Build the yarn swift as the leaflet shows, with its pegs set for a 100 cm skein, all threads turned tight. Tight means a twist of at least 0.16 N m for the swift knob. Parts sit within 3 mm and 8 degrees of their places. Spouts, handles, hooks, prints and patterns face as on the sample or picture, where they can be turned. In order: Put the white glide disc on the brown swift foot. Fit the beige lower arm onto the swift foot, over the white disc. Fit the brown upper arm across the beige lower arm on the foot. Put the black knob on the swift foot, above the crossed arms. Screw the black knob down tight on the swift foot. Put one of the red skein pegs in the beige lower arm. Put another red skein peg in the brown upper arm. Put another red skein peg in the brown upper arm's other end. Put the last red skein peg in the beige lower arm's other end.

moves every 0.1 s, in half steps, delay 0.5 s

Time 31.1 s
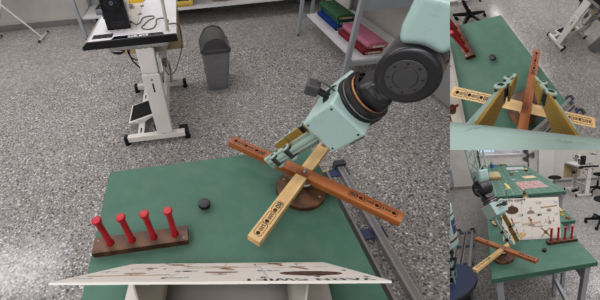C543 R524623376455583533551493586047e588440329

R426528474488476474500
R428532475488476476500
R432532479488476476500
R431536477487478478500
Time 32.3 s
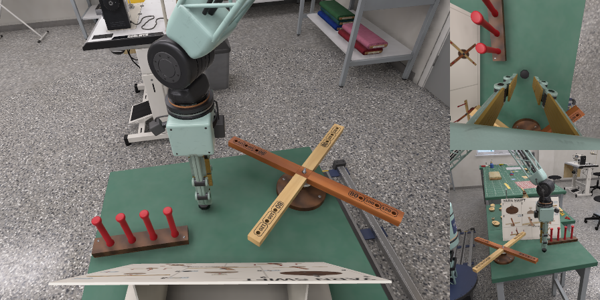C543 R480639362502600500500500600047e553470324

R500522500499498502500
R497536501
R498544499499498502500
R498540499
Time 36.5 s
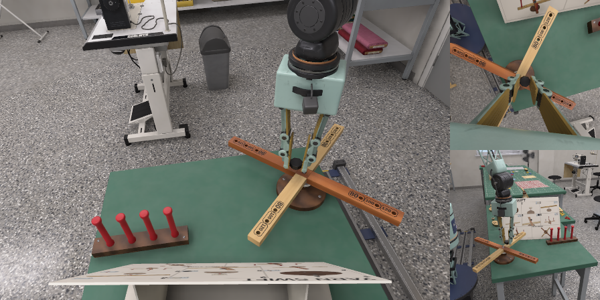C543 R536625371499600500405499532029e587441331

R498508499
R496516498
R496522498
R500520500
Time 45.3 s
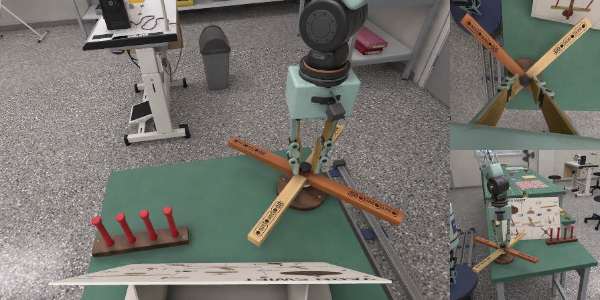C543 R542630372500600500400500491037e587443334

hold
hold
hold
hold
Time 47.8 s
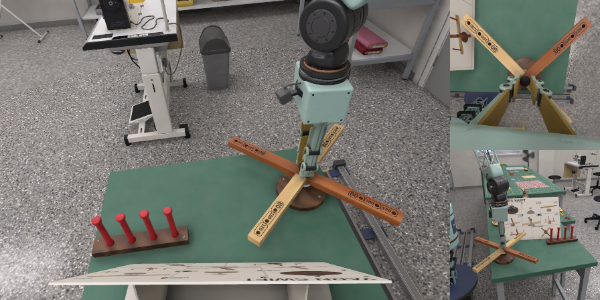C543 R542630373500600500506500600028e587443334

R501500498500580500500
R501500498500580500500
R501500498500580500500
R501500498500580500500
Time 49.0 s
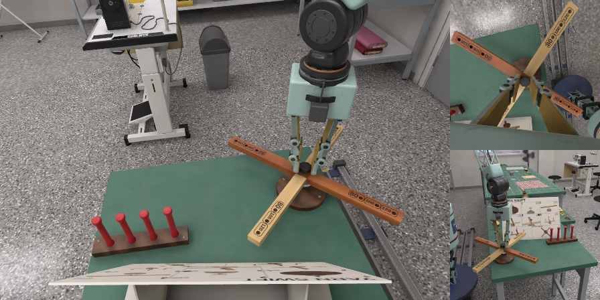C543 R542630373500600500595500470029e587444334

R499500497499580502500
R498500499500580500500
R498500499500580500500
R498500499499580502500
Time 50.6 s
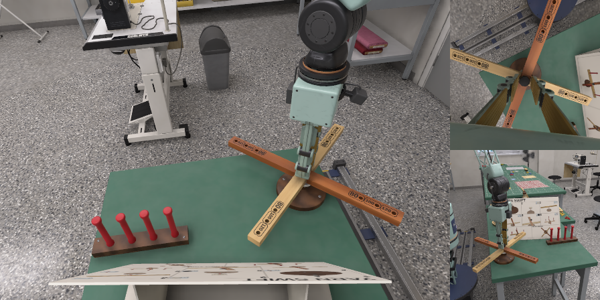C543 R542630372501600500457500410037e587444334

R500500500500418500500
R500500500500418500500
R500500500500420500500
R500500500500420500500
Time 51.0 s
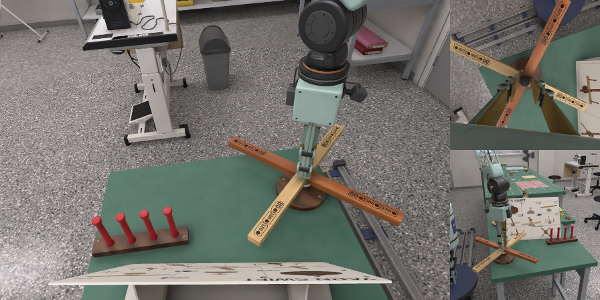C543 R542630372500600500466500406037e587444334

R500500500498420499500
R500500500498420499500
R500500500500420500500
R500500500500420500500
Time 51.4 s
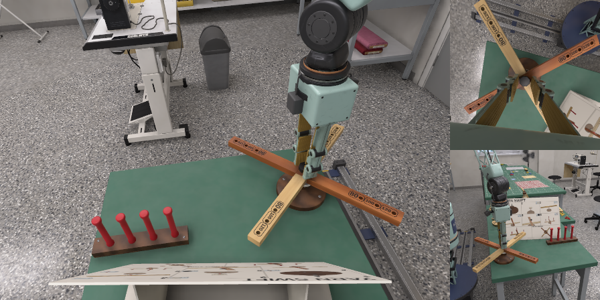C543 R542630372500600500533500405037e587444334

R500500500500420500500
R499500502500420500500
R500500500500420500500
R500500500500420500500
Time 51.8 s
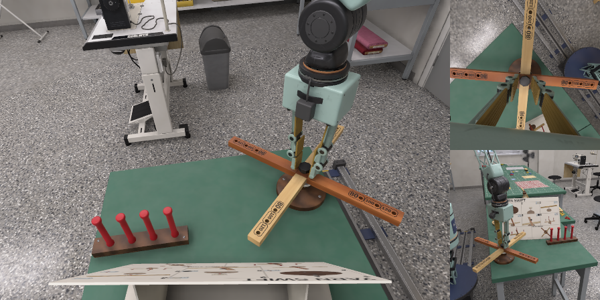C543 R542630372500600500580500441037e587444334

R500500500500420500500
R500500500500420500500
R500500500498420499500
R500500500498420499500
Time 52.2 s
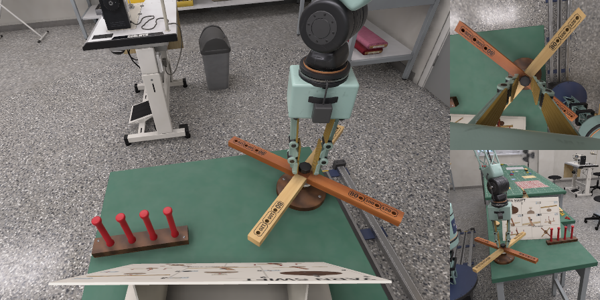C543 R542630372500600500600500497037e587444334

R500500500500420500500
R500500500500420500500
R500500500500418500500
R500500500500420500500
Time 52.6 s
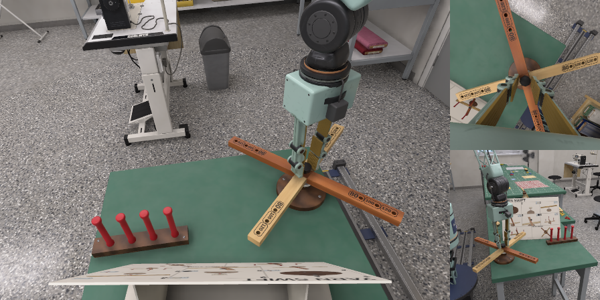C543 R542630372500600500584500554037e587443334

R500500500500420500500
R500500500500420500500
R500500500500420500500
R500500500500420500500
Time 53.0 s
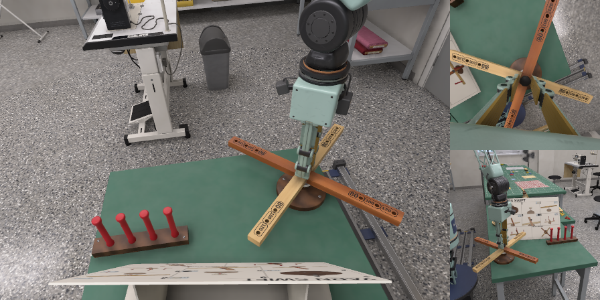C543 R542630372500600500546500589037e587444334

R500500500500420500500
R500500500500420500500
R500498500500420500500
R500500500500420500500
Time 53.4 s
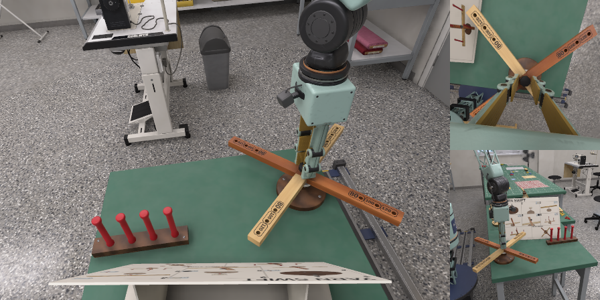C543 R542630372500600500487500599037e587444334

R500500500500420500500
R500500500500420500500
R500500500500420500500
R500500500500420500500
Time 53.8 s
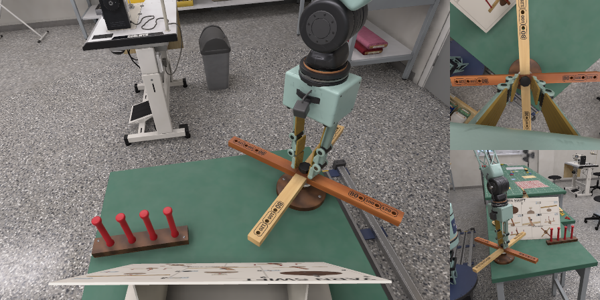C543 R542630372500600500427500569037e587444334

R500500500500420500500
R500500500500440500500
R500500500500472500500
hold
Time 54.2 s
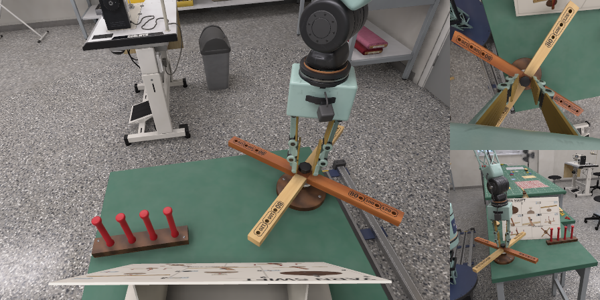C543 R542630372500600500401500516037e587443334

hold
R500500500500502500483
hold
hold
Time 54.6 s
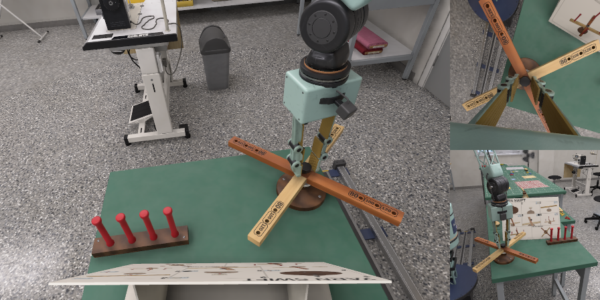C543 R542630372500600500405500469037e587443334

hold
hold
hold
hold
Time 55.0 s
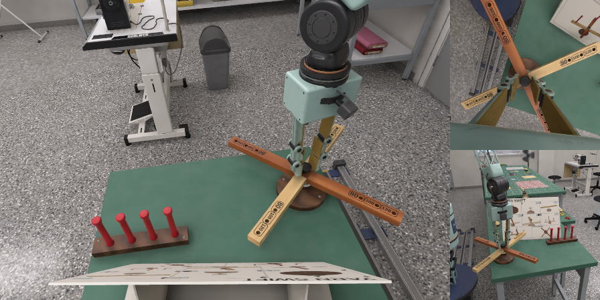C543 R542630372500600500406500466037e587443334

hold
R500500500500534500500
R500500500500568500500
R500500500500580500500
R500500500500580500500
R500500500500580500500
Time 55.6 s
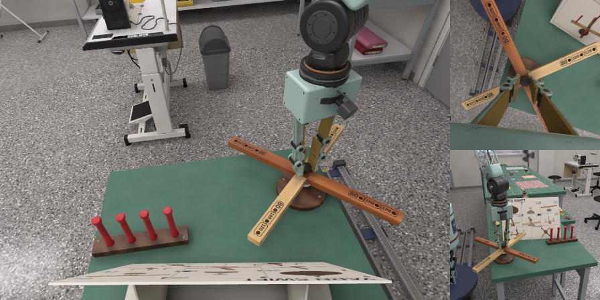C543 R542630372500600500406500466029e587443334

R500500500500580500500
R500500500500580500500
R500500500500580500500
R500500500500580500500
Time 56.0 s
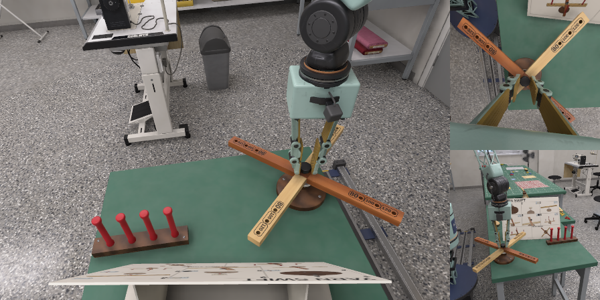C543 R542630372500600500400500505028e587443334

R502500501500580500500
R502500501500580500500
R503500499500580500500
R501500498500580500500
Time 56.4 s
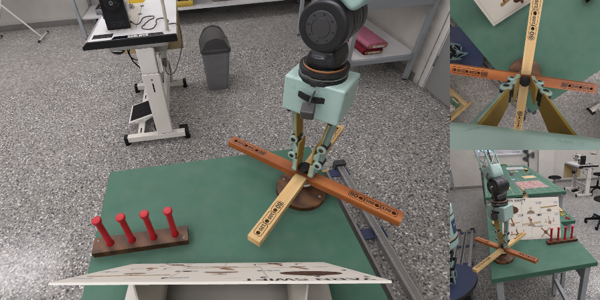C543 R542630372500600500425500567028e587443334

R501500498500582500500
R503500499500582500500
R503500499500580500500
R501500498500580500500
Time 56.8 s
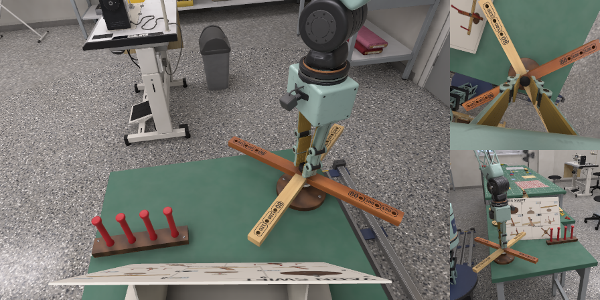C543 R542630373500600500476500597028e587444334

R501500498500580500500
R501500498500580500500
R501500498500580500500
R501500498500580500500
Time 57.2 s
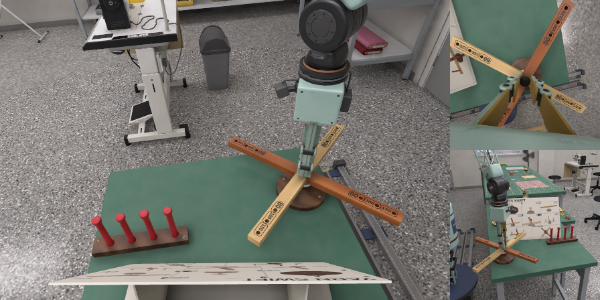C543 R542630373500600500536500593028e587444334

R501500498500582500500
R501500498500580500500
R501500498500580500500
R499502497500580500500
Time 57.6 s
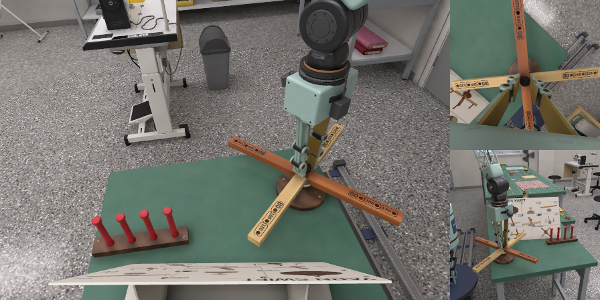C543 R542630373500600500582500557028e587444334

R499502497500580500500
R499502497500582500500
R499502497498580499500
R499502497498580499500
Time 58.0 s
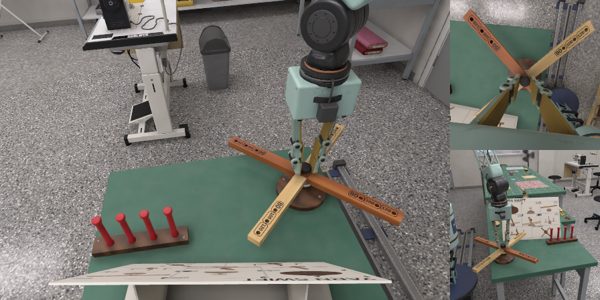C543 R542630373500600500600500507028e587443334

R499502497500580500500
R499502497500580500500
R499502497498580499500
R498502499500580500500
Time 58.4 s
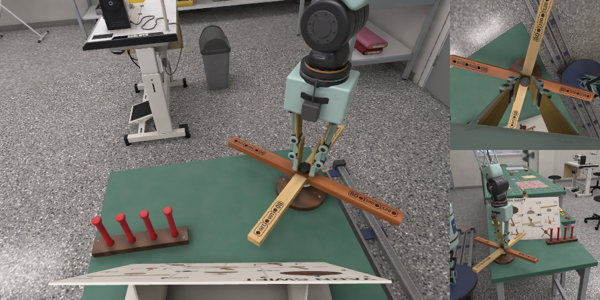C543 R542630373500600500582500443028e587443334

R498502499500582500500
R498502499500580500500
R498502499500580500500
R498502499500560500500
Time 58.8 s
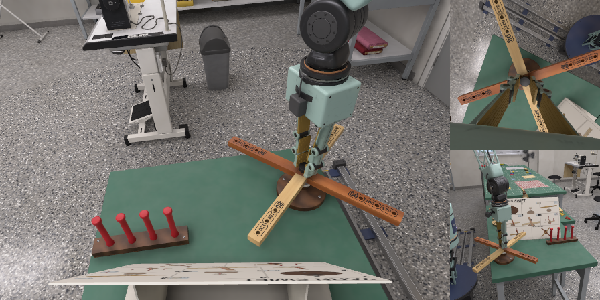C543 R543630373500600500535500406028e587444334

R498502499499528502510
R498502499500506500508
hold
hold
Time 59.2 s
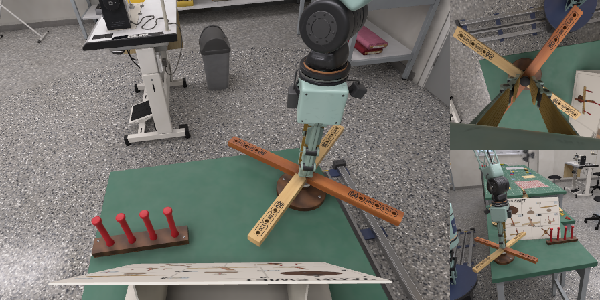C543 R543630373500600500476501403028e587444334

hold
R500498500
hold
hold
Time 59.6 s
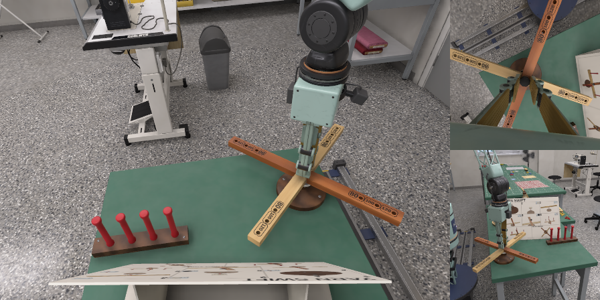C543 R542631372501600500457500410033e587444334

hold
R500500500500466500500
R500500500500432500500
R500500500499418502500
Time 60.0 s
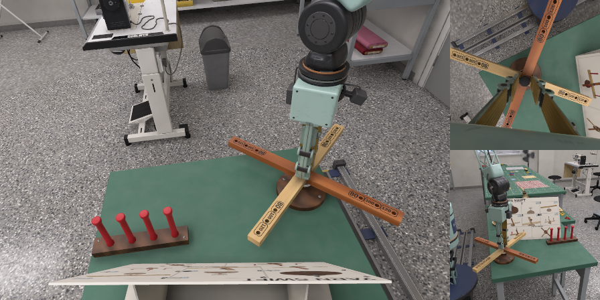C543 R542631372501600500457500410037e587444334

R500500500499420502500
R500500500500420500500
R500500500500420500500
R500500500500420500500
R500500500500420500500
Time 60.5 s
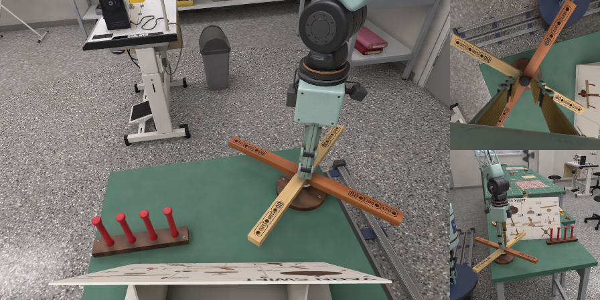C543 R542631372500600500481500402037e587444334

R500500500500420500500
R500500500500420500500
R500500500500420500500
R500500500500420500500
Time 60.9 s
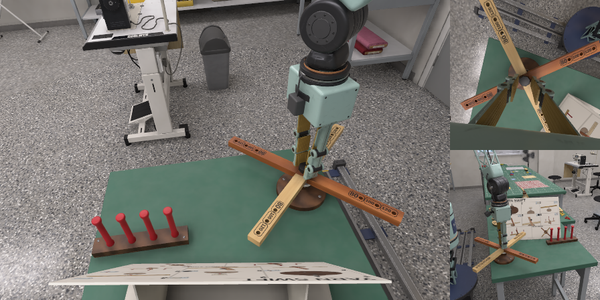C543 R542631372500600500540500408037e587444334

R500500500500420500500
R500500500500420500500
R500500500500420500500
R500500500500420500500
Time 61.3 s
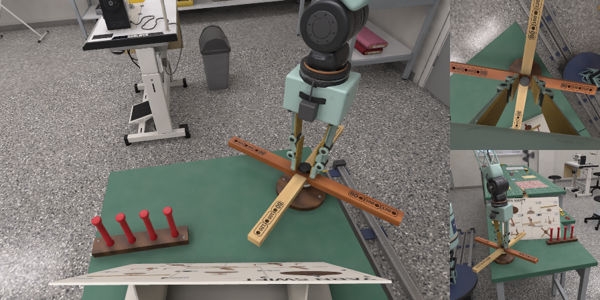C543 R542631372500600500585500447037e587444334

R499500502500420500500
R499500502500420500500
R500500500500418500500
R500500500500418500500
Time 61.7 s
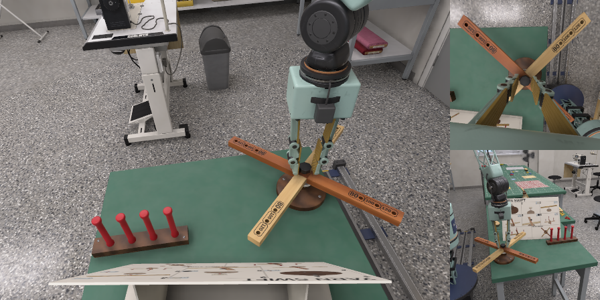C543 R542631372500600500600500505037e587444334

R500500500500420500500
R500500500500420500500
R500500500500420500500
R500500500500420500500
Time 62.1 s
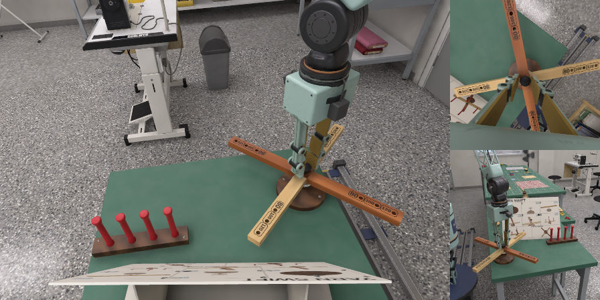C543 R542631373500600500580500560037e587444334

R500500500500420500500
R500500500500420500500
R500500500500420500500
R500500500500420500500
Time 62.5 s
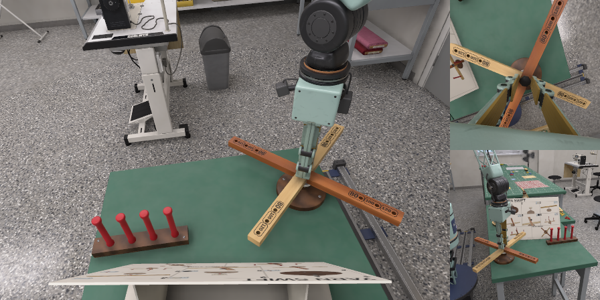C543 R542631372500600500538500593037e587444334

R500500500500420500500
R500500500500420500500
R500500500500420500500
R500500500500420500500
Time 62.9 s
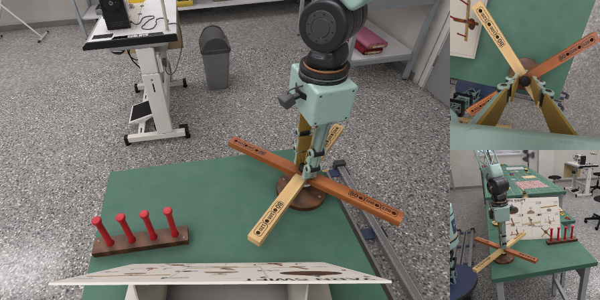C543 R542631372500600500471500596037e587444334

R500500500500420500500
R501500498500420500500
R501500498500420500500
R500500500500420500500
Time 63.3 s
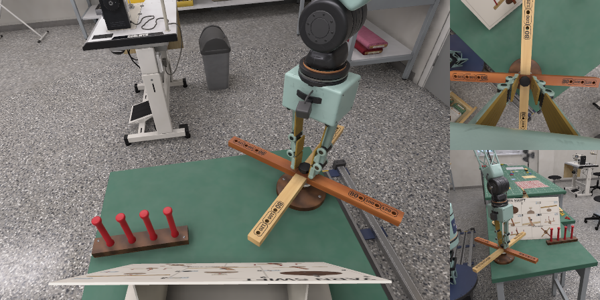C543 R542631372500600500422500563037e587444334

R499500502500440500500
hold
R500500500500494500500
R500500500500500500483
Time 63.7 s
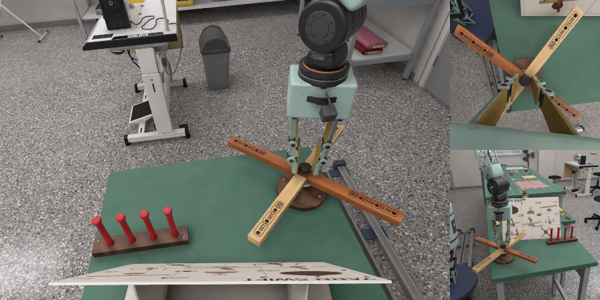C543 R542631372500600500400500507037e587444334

hold
hold
R500500500
hold
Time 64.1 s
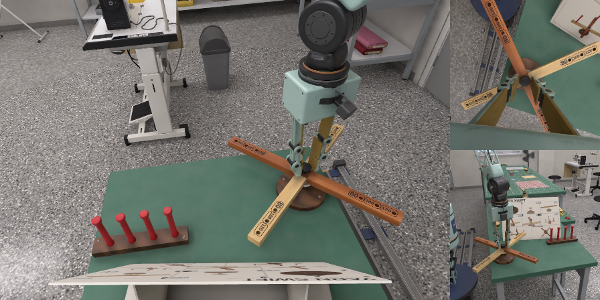C543 R542631372500600500406500466037e587444334

hold
R500500500500534500500
R500500500500568500500
R500500500500580500500
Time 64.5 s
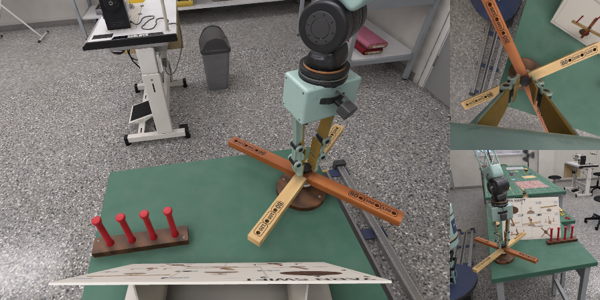C543 R542631373500600500406500466029e587444334

R500500500500580500500
R500500500500580500500
R500500500500580500500
R500500500500580500500
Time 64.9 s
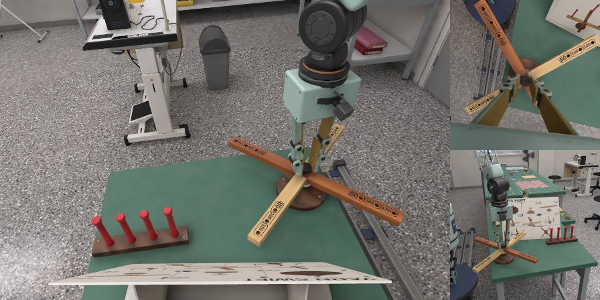C543 R542631373500600500402500482029e587444334

R500500500500582500500
R500500500500582500500
R501500498500580500500
R501500498500580500500
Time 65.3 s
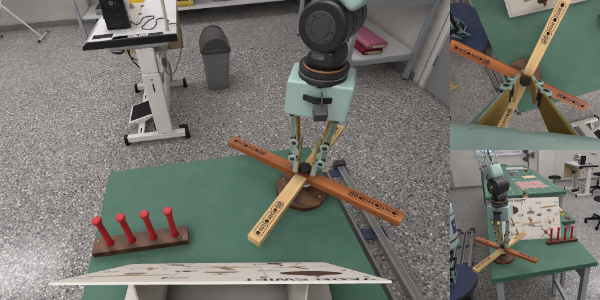C543 R542631373500600500409500541029e587444334

R501500498500580500500
R501500498500580500500
R501500498500580500500
R501500498500580500500
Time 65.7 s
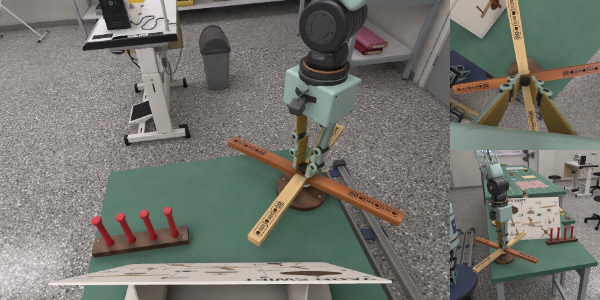C543 R542631373500600500449500586029e587444335

R501500498500580500500
R501500498500580500500
R501500498500580500500
R501500498500582500500
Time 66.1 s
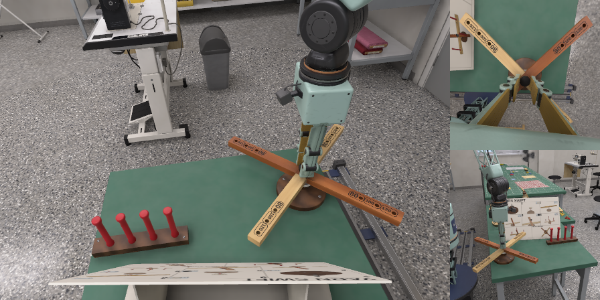C543 R542631373500600500506500600029e587444335

R501500498500582500500
R501500498500580500500
R501500498500580500500
R501500498501580498500
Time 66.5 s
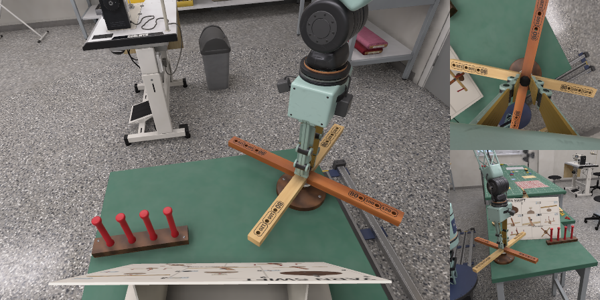C543 R542631373500600500555500583029e587444334

R501500498498580499500
R499500497498580499500
R501500498500580500500
R499500497501580498500
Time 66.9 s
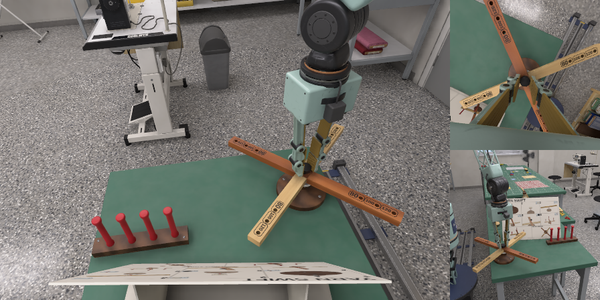C543 R542631373500600500596500530029e587444335

R501500498498580499500
R499500497497580501500
R501500498500580500500
R500500500500582500500
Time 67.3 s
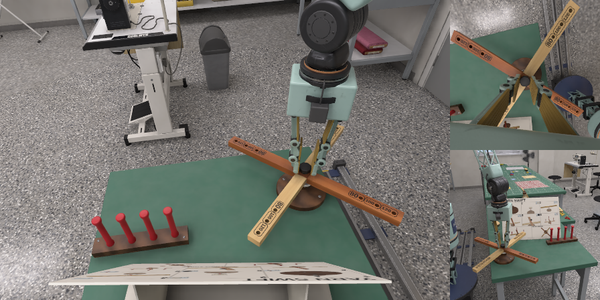C543 R542631373500600500595500470029e587444335

R499500497500580500500
R498500499499580502500
R499500497500580500500
R500500500499580502500
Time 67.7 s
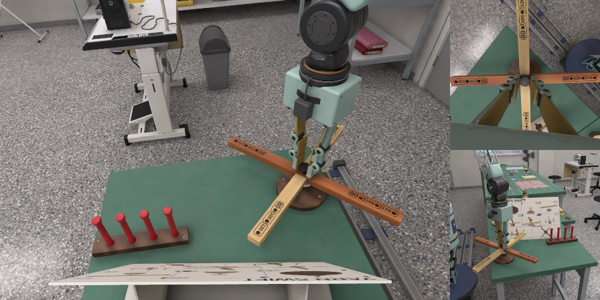C543 R542631373500600500562500421029e587444334

R500500500500580500500
R500500500500560500500
R498500499500528500510
R498500499500506500508
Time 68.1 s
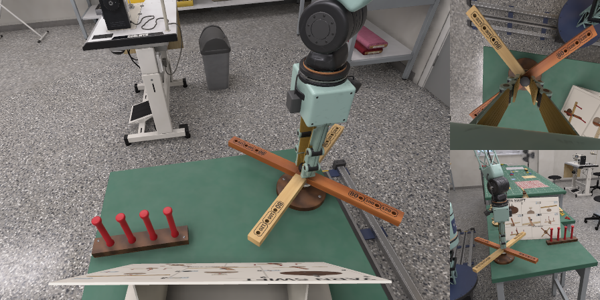C543 R542631373500600500513500401028e587444334

hold
R501500498
hold
hold
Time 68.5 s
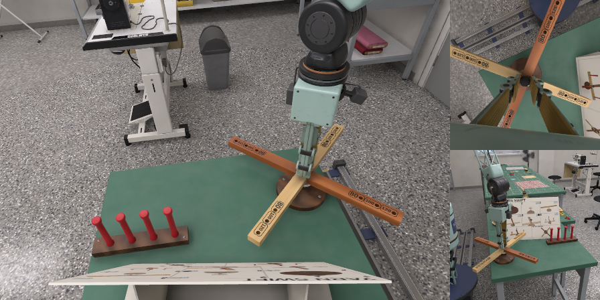C543 R542631373500600500458500409028e587444334

R499500502500494500500
R499500502500466500500
R500500500500436500500
R500500500500420500500
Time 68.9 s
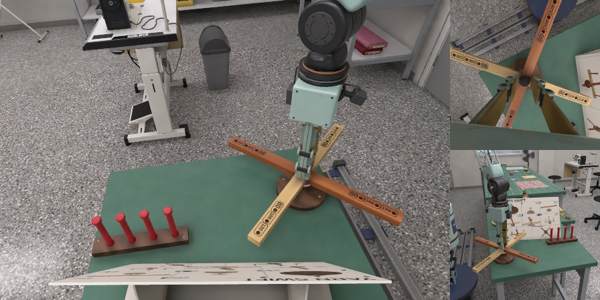C543 R542631372501600500457500410037e586444334

R500500500500418500500
R500500500500420500500
R500500500499420502500
R500500500499420502500
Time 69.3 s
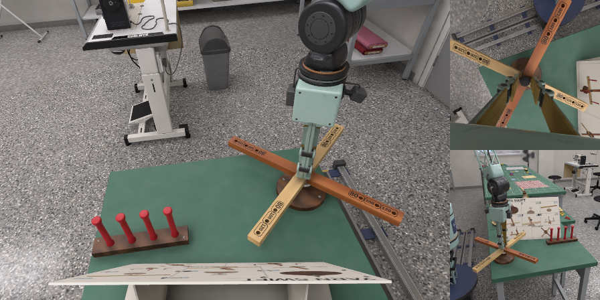C543 R542631373501600500467500406037e587444334

R500500500500420500500
R500500500500420500500
R500500500500420500500
R500500500500420500500
